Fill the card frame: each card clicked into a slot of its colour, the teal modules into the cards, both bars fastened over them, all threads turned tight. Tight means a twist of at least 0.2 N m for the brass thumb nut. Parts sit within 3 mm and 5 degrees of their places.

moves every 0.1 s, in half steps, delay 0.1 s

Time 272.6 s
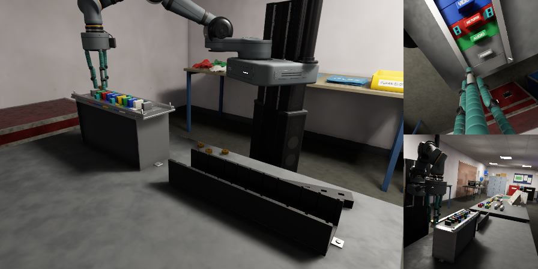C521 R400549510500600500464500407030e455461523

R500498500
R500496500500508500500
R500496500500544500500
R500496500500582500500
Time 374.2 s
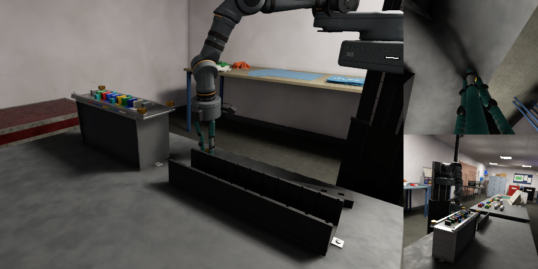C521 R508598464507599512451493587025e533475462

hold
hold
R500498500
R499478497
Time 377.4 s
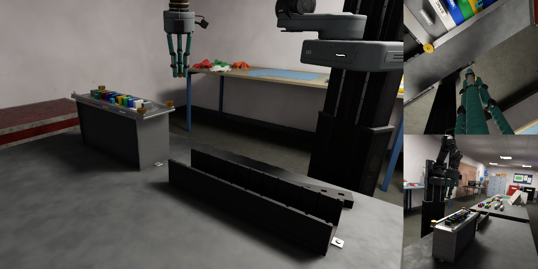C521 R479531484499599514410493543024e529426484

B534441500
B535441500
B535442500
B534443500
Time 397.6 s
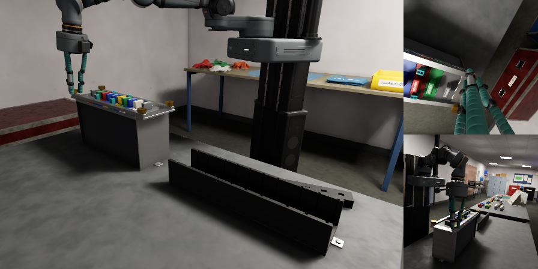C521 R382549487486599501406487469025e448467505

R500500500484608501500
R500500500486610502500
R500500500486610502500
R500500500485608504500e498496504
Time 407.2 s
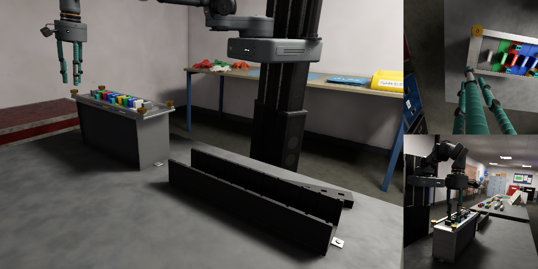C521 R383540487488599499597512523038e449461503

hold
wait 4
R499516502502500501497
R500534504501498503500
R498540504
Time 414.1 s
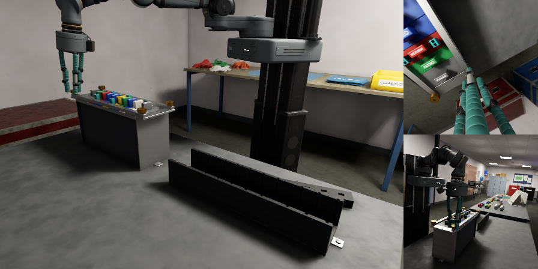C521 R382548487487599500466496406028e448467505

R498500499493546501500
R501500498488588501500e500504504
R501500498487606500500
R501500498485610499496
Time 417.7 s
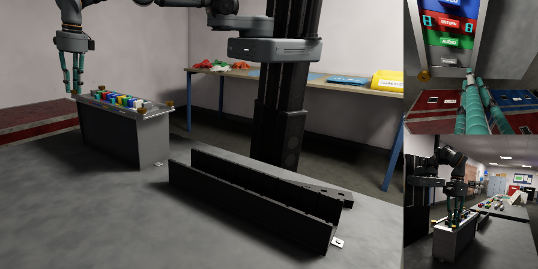C521 R382548487487599500516502401026e449466500

hold
hold
R501500498500496500510
R501500498502486501506
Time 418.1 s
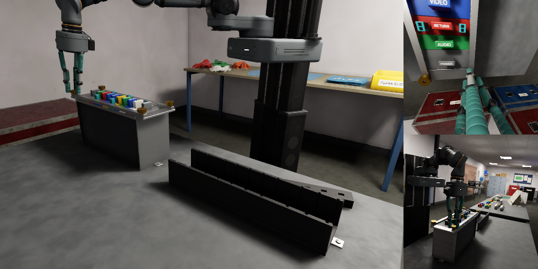C521 R382548487487599500511501401025e449467500

R501500498506450501500
R499500502511414501500
R499500502513398500500
R499502502513396500500
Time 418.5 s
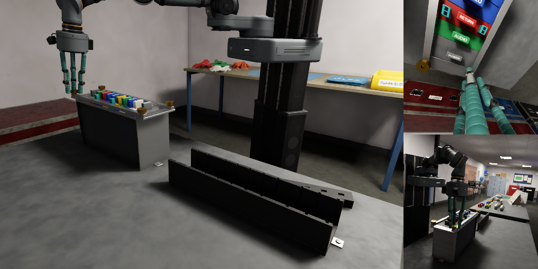C521 R383548487487599500553507416031e449465500

R498500499513394500500
R500498500514394498500
R499500502514394498500
R499502502513396500500
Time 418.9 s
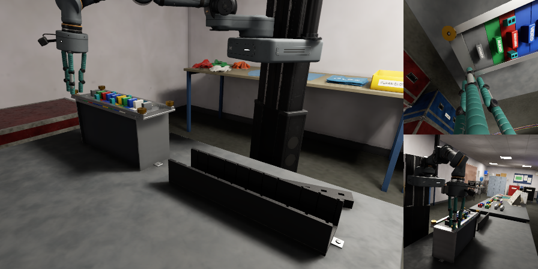C521 R382548487487599500597513481031e448465502

R500500500512396499500
R500498500512396499500
R500500500513394500500
R500500500513402500469
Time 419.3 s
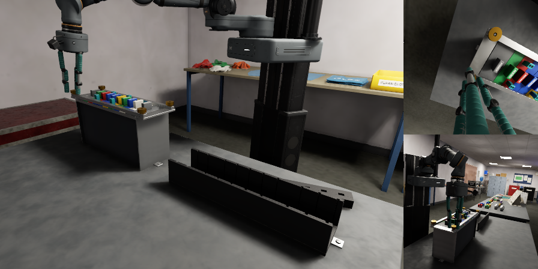C521 R382548487487599500581511557031e448465503

R500500500507442499500
R501500503500492500500
R502502501494546499500
R499500497489586499500
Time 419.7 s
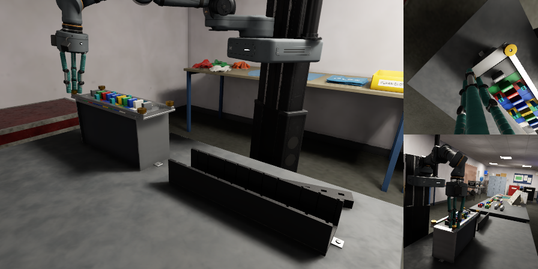C521 R382548487486599500562509578026e448465504

R499500497487604500500
R501500498486606502500
R501500498486606502500
R501500498487610500500
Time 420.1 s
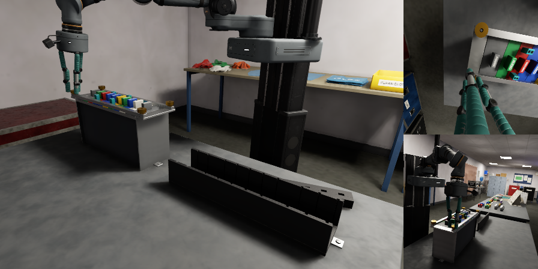C521 R382548487486599500599513505025e448464502

R501500498485612499500
R499500497486608502500e501498498
R501500498486608502500
R502502496484612501500
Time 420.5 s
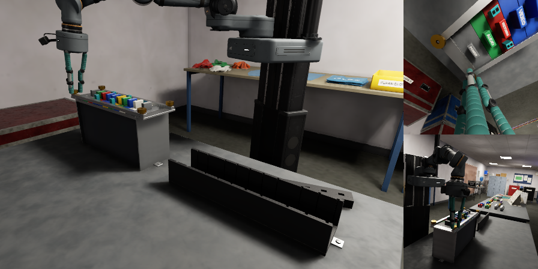C521 R382548487487599500573510432025e448465501

R499502497485612499500
R499500497487600500500
R500500496490568502500
hold
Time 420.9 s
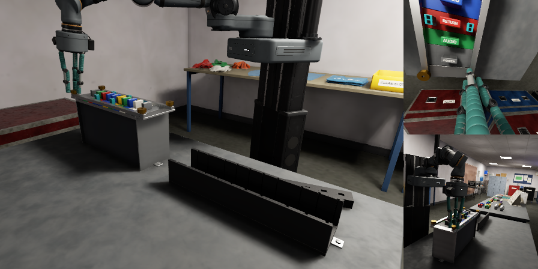C521 R382548487487599500516502401025e449466500

hold
hold
R501500498500498500510
R501500498503488499507
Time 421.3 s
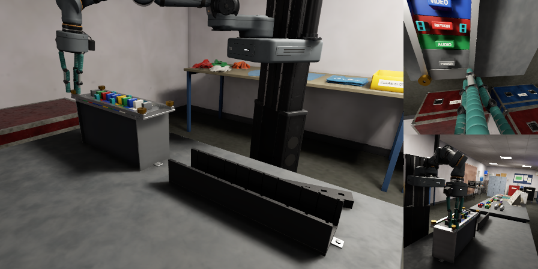C521 R382548487487599500512501401024e449466500

R499500497507450499500
R497500501511412501500
R499500502512394499500
R499500502513394500500
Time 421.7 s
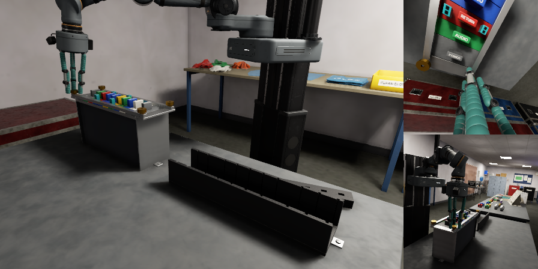C521 R382548487487599500563508423031e448465501

R499500502513394500500
R500500500513392500500
R499500502513392500500
R500500500513392500500
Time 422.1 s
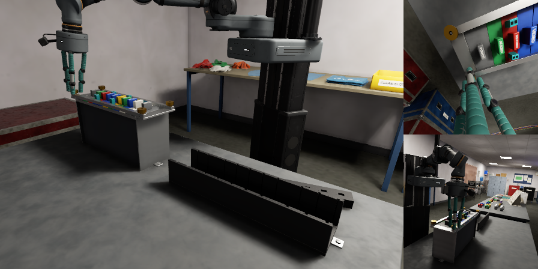C521 R382548487486599500598513484031e448464502

R500500500514392498500
R500500500512400499469
R500500500507440499500
R501500503502490501500
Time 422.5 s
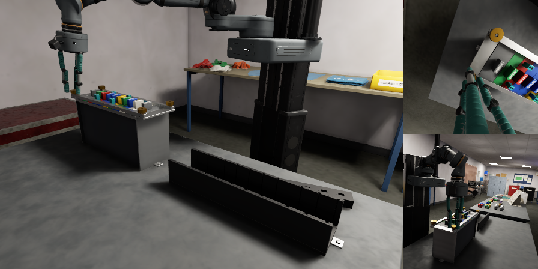C521 R382548487487599500582511556029e448465503

R501500498494546499500
R501500498487590498500
R499500497487608500500
R501500498486610502500
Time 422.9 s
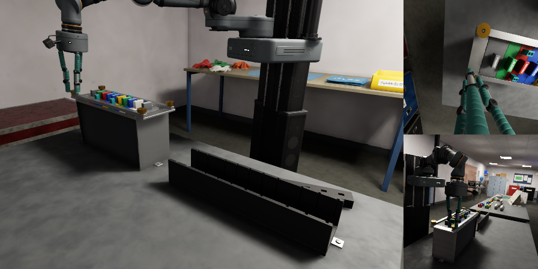C521 R382548487487599500598513517025e448465503

R501500498486608502500
R501500498484612501500
R499500497487612500500e503504499
R500502496487610500500
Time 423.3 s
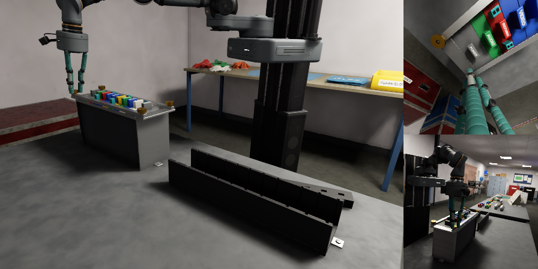C521 R382548487487599500579511440025e448464501

R500502496484614501500
R499500497486604502500
R500500496491566500500
R501500498496528500500
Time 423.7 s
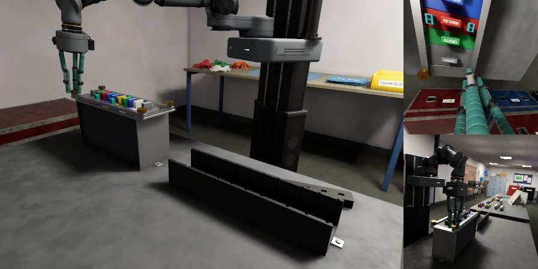C521 R382548487487599500514502401025e449466500

R501500498
hold
R501500498499500502510
R501500498499500502507
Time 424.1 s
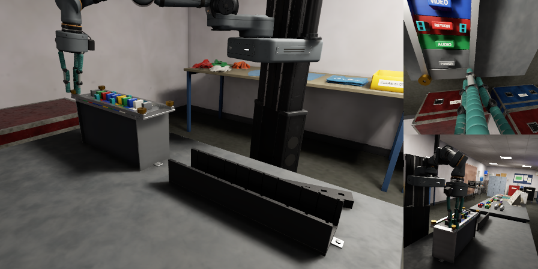C521 R382548487487599500511501401025e449465500

R501500498500500500500
hold
R499498502
R498476499
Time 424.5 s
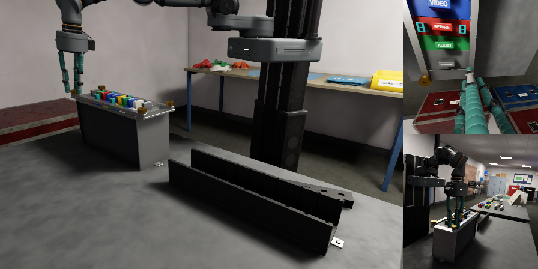C521 R382548487487599500511501401031e449465500

R502452501500500500514
R521444512e520438496
R540446524e539416493
R560454532
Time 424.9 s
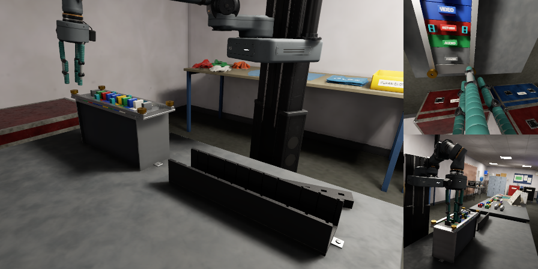C521 R385539489487599500511501401040e451458500

R578464545
R589472555
R593474555
R585476549
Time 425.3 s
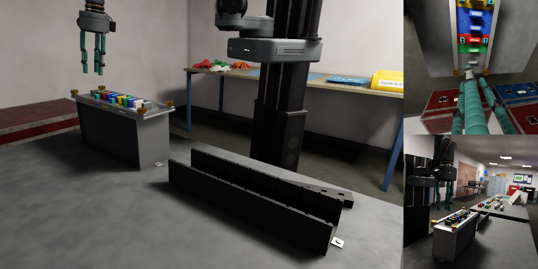C521 R402531499486599499511501401045e464438501

R573480542
R553486533
R536490522
R521494512
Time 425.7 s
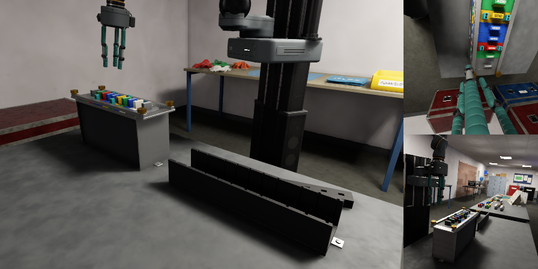C521 R416527508486599500511501401045e476426504

R510498507
hold
hold
hold
